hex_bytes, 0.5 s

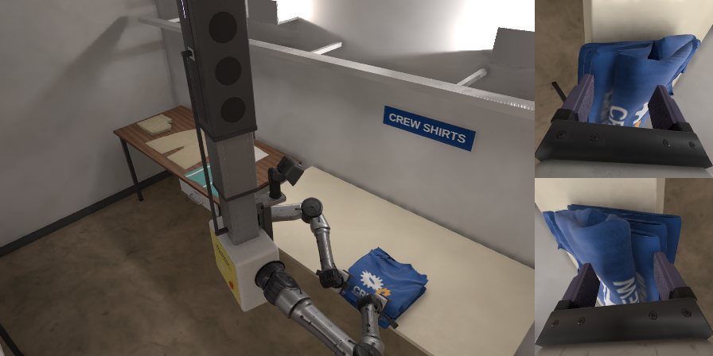R 402 1433 1090, 50 73 47, -53 68 -50, 74. L 269 1432 1234, 49 73 47, 54 -68 50, 74. Base. Camera 1529, -4 55 83, 100 7 0

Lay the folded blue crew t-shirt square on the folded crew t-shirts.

7FD7F187B7FC7F68068C98028088797FA7FB7F98D3800800800
